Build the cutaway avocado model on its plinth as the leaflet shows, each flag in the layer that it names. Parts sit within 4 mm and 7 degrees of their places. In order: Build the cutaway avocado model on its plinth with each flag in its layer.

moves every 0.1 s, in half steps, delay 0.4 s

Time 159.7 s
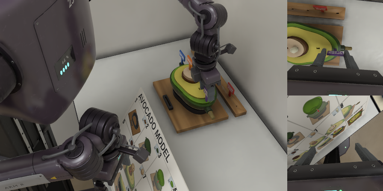C545 R476690364508600497469500405110e393649338 L543705454512599504530500405049e493607506

hold
hold
hold
hold
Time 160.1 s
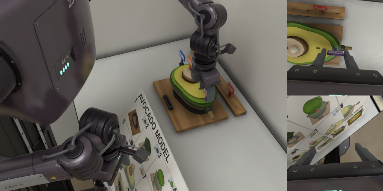C545 R476690364508600497469500405110e393649338 L543705454512599504530500405049e493607506

hold
hold
hold
hold
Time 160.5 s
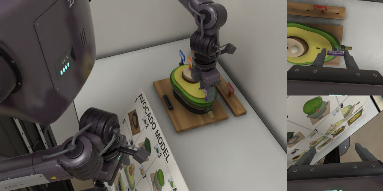C545 R476690364508600497469500405110e393649338 L543705454512599504530500405049e493607506

hold
hold
L496486499
L496474499
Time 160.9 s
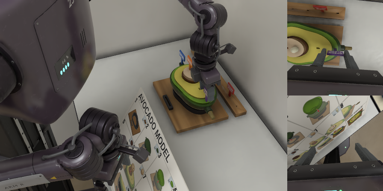C545 R476690364508600497469500405110e393649338 L543705454512599504530500405049e493607506

L498466499
L500466500
L511478506
L524496517
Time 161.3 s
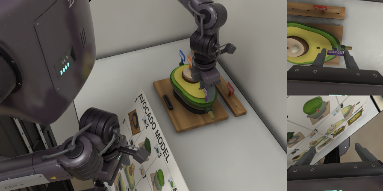C545 R476690364508600497469500405110e393649338 L543703454512599504530500405049e493606507

L540518531
L551534541
L557542549
L560542554501500498500
